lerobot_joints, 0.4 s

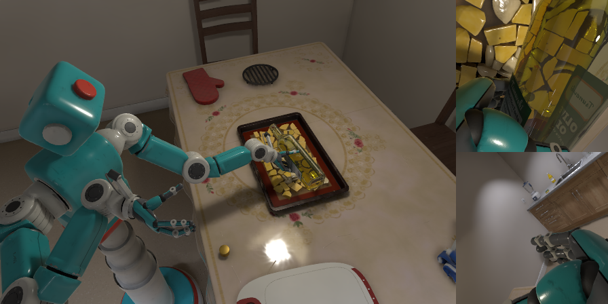R joints 100 35 -69 131 -162 88 -6, 382 -11 1223, 67 73 12, 74 -66 -11, 63, tips 10 -8 81, 14 69 82, 3 70 83, -8 70 80, -19 69 68. L joints 46 15 59 56 -8 -42 153, 414 489 872, 78 62 -2, 3 -1 100, 58, tips 10 -1 83, 13 -70 81, 2 -67 83, -9 -68 81, -18 -68 68. Torso joints 363. Camera 636 -228 1681, -39 57 -72, 86 51 -7
{"right_j1.pos": 99.9, "right_j2.pos": 35.2, "right_j3.pos": -69.0, "right_j4.pos": 130.8, "right_j5.pos": -162.1, "right_j6.pos": 87.6, "right_j7.pos": -5.8, "right_grip.pos": 100, "right_thumb_x.pos": 9.8, "right_thumb_y.pos": -7.6, "right_thumb_z.pos": 81.3, "right_index_x.pos": 13.9, "right_index_y.pos": 69.4, "right_index_z.pos": 82.1, "right_middle_x.pos": 2.6, "right_middle_y.pos": 69.8, "right_middle_z.pos": 82.7, "right_ring_x.pos": -8.3, "right_ring_y.pos": 70.1, "right_ring_z.pos": 80.3, "right_little_x.pos": -18.6, "right_little_y.pos": 68.6, "right_little_z.pos": 67.6, "left_j1.pos": 46.2, "left_j2.pos": 15.1, "left_j3.pos": 58.8, "left_j4.pos": 56.2, "left_j5.pos": -8.3, "left_j6.pos": -41.8, "left_j7.pos": 152.8, "left_grip.pos": 91, "left_thumb_x.pos": 10.2, "left_thumb_y.pos": -0.7, "left_thumb_z.pos": 82.8, "left_index_x.pos": 13.1, "left_index_y.pos": -69.8, "left_index_z.pos": 80.9, "left_middle_x.pos": 1.9, "left_middle_y.pos": -67.2, "left_middle_z.pos": 82.7, "left_ring_x.pos": -8.7, "left_ring_y.pos": -67.7, "left_ring_z.pos": 80.6, "left_little_x.pos": -18.5, "left_little_y.pos": -67.7, "left_little_z.pos": 68.1, "t1.pos": 363.5}

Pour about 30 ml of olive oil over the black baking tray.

{"right_j1.pos": 99.9, "right_j2.pos": 35.2, "right_j3.pos": -69.0, "right_j4.pos": 130.8, "right_j5.pos": -162.1, "right_j6.pos": 87.6, "right_j7.pos": -5.8, "right_grip.pos": 100, "right_thumb_x.pos": 9.8, "right_thumb_y.pos": -7.6, "right_thumb_z.pos": 81.3, "right_index_x.pos": 13.9, "right_index_y.pos": 69.4, "right_index_z.pos": 82.1, "right_middle_x.pos": 2.6, "right_middle_y.pos": 69.8, "right_middle_z.pos": 82.7, "right_ring_x.pos": -8.3, "right_ring_y.pos": 70.0, "right_ring_z.pos": 80.3, "right_little_x.pos": -18.6, "right_little_y.pos": 68.6, "right_little_z.pos": 67.6, "left_j1.pos": 46.3, "left_j2.pos": 14.7, "left_j3.pos": 59.1, "left_j4.pos": 57.4, "left_j5.pos": -7.8, "left_j6.pos": -42.7, "left_j7.pos": 152.9, "left_grip.pos": 68, "left_thumb_x.pos": 13.3, "left_thumb_y.pos": -46.6, "left_thumb_z.pos": 71.9, "left_index_x.pos": 12.8, "left_index_y.pos": -39.5, "left_index_z.pos": 82.6, "left_middle_x.pos": 2.3, "left_middle_y.pos": -51.2, "left_middle_z.pos": 82.2, "left_ring_x.pos": -8.2, "left_ring_y.pos": -61.4, "left_ring_z.pos": 81.6, "left_little_x.pos": -18.5, "left_little_y.pos": -67.7, "left_little_z.pos": 68.2, "t1.pos": 363.6}
